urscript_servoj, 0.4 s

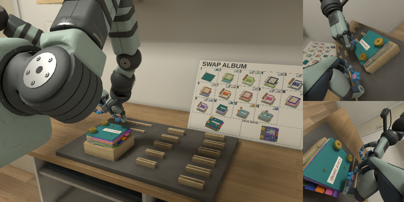R joints 138 -8 9 123 -24 19 -63, 455 -39 120, 27 -10 -96, 37 93 1, 11, tips 14 22 91, 15 55 92, 5 37 54, -9 36 49. L joints 118 27 37 98 9 -25 -90, 494 78 113, -1 0 -100, -14 99 0, 11, tips 14 -23 91, 15 -54 92, 5 -38 54, -8 -35 48. Torso joints 711. Base. Camera -209 -526 470, 83 45 -33, 47 -88 -3
servoj([2.4157, -0.1421, 0.1581, 2.1432, -0.4108, 0.3292, -1.0922]) # right
rq_move(220) # right
set_thumb([0.014, 0.022, 0.091]) # right
set_index([0.015, 0.055, 0.092]) # right
set_middle([0.005, 0.037, 0.054]) # right
set_ring([-0.009, 0.036, 0.049]) # right
servoj([2.0656, 0.4757, 0.6532, 1.7175, 0.1566, -0.4317, -1.5656]) # left
rq_move(221) # left
set_thumb([0.014, -0.023, 0.091]) # left
set_index([0.015, -0.054, 0.092]) # left
set_middle([0.005, -0.038, 0.054]) # left
set_ring([-0.008, -0.035, 0.048]) # left
set_torso([0.711])
set_base([0.000, 0.000, 0.0000])

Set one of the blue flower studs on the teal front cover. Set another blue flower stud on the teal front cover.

servoj([2.4021, -0.1699, 0.1898, 2.3372, -0.3843, 0.5571, -1.0679]) # right
rq_move(255) # right
set_thumb([0.014, 0.027, 0.089]) # right
set_index([0.015, 0.050, 0.090]) # right
servoj([2.0640, 0.4744, 0.6535, 1.7150, 0.1563, -0.4321, -1.5656]) # left
rq_move(234) # left
set_thumb([0.015, -0.025, 0.089]) # left
set_index([0.016, -0.050, 0.090]) # left
set_ring([-0.008, -0.036, 0.049]) # left
set_base([0.000, 0.000, 0.0004])
